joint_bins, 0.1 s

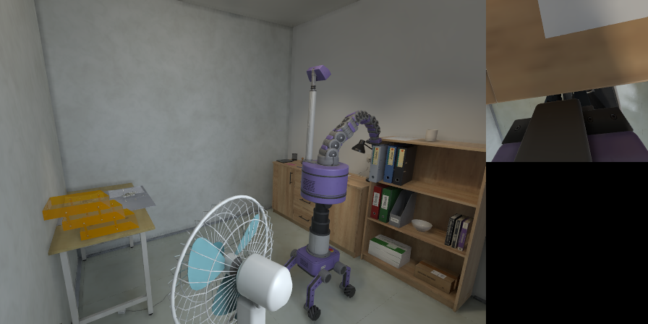R joints 26 17 -22 11 25 18 4, 748 38 288, 38 1 -93, 1 -100 0, 27. Torso joints 241. Base. Camera -1461 -1199 671, 51 83 -22, 85 -52 0

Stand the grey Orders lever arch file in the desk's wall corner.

128 128 128 128 127 128 129 72 128 128 128 128
